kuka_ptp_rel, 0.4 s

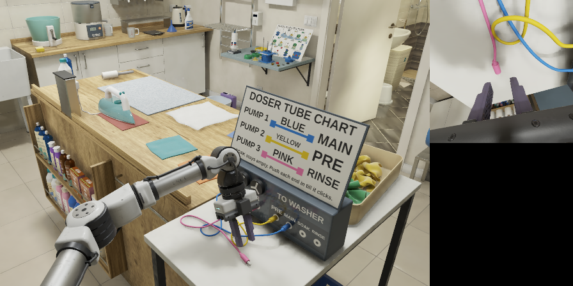R joints -74 89 78 68 -109 -96 79, 742 323 67, 11 -41 -91, 97 24 1, 30. Torso joints 606. Camera 411 -353 736, 30 84 -45, 94 -34 0

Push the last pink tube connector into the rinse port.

PTP_REL {A1 -0.96, A2 -3.12, A3 -0.41, A4 0.74, A5 -0.54, A6 0.97, A7 0.34}
